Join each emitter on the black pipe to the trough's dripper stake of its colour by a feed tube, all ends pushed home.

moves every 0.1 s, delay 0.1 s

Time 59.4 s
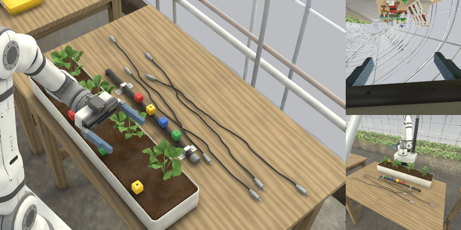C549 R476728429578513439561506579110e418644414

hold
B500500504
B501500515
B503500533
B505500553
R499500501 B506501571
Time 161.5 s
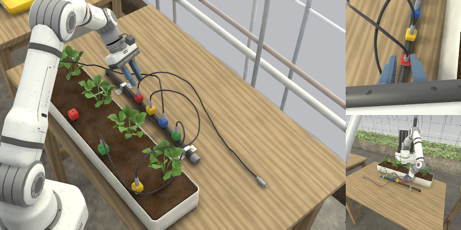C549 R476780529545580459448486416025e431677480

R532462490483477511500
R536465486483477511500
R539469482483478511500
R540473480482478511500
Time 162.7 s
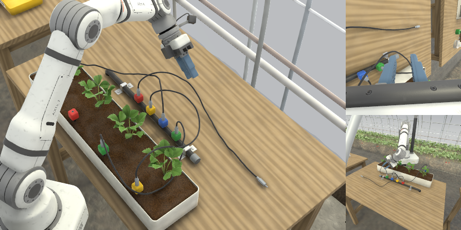C549 R524754504549570448549429449025e452670464

R539509468481481514500
R537513467481481515500
R536517467482481516500
R536520466482481516500
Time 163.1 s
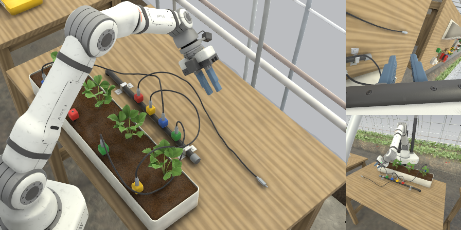C549 R540758490548567443573433484025e461673461

R533524466482482516500
R531528467481482516500
R529532468482482517500
R526535468482483517500
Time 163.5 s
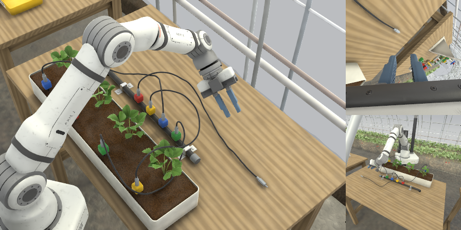C549 R553769477548563439586453520025e471680458

R523538469482484517500
R520541470482484517500
R516541474484485517500
R513538478485487515500
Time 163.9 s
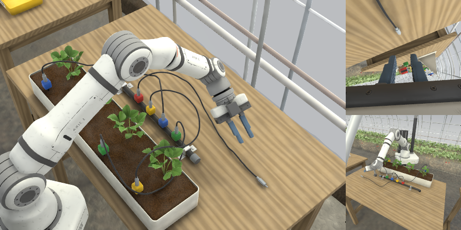C549 R563785464548559435586484548025e480691457

R509531484490491510500
R506524489
R502512495
R500504498
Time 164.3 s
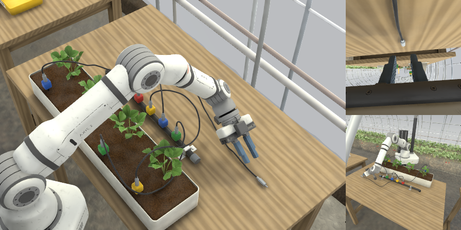C549 R566797458547557433582500558025e485698457

R500500500
hold
R501500499
R505502492500499500500
R512506483
